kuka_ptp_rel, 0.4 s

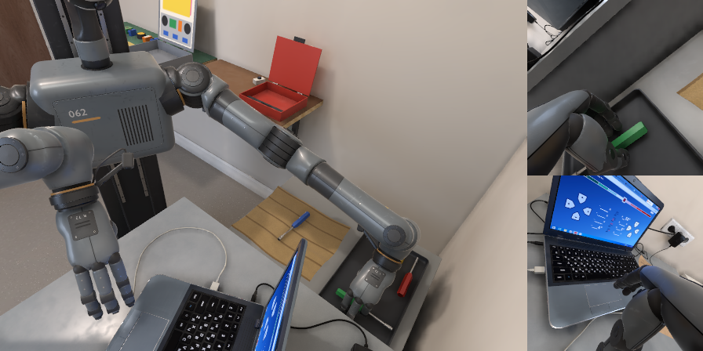R joints 71 61 -47 117 -117 92 -115, 499 -69 266, 0 0 -100, 100 0 0, 96, tips 17 -13 122, 29 106 123, 6 107 125, -18 107 121. L joints 55 42 -22 29 85 -82 -85, 654 412 20, -1 1 -100, -38 92 1, 29, tips 17 -23 124, 26 -69 125, 6 -70 125, -13 -40 66. Torso joints 432. Base. Camera 863 -8 753, -65 39 -65, 47 88 6

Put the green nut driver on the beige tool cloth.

R: PTP_REL {A1 0.05, A2 -0.06, A3 -0.03, A4 -0.03, A5 -0.02, A6 0.05, A7 0.02}
L: PTP_REL {A1 0.25, A2 -0.10, A3 -0.05, A4 -0.50, A5 0.01, A6 0.00, A7 -0.25}
L: GRIP(4.3)
L: SET_thumb({thumb_x -0.2, thumb_y -5.2, thumb_z 0.3})
L: SET_index({index_x -1.2, index_y 6.8, index_z -0.4})
L: SET_middle({middle_x 0.0, middle_y 6.2, middle_z -0.6})
